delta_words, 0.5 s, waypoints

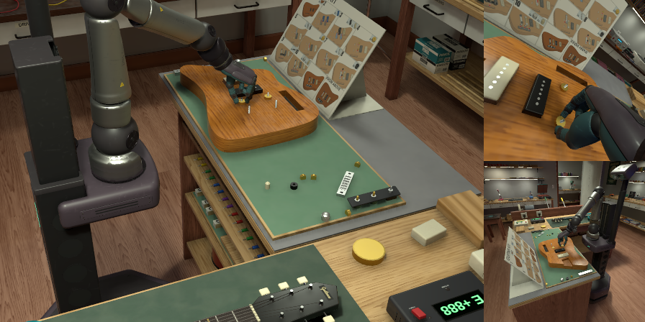R 21 903 1569, 0 100 0, 99 0 16, 7, tips 15 32 124, 15 63 125, 6 45 63, -10 43 56, -22 42 51. Base. Camera 1831, 1 58 81, 100 -2 0

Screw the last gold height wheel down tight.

R up 1 away 1 cw 63 tipright 1 close 7t501507498i501493498m500500500r500500500l500500500 B500500500
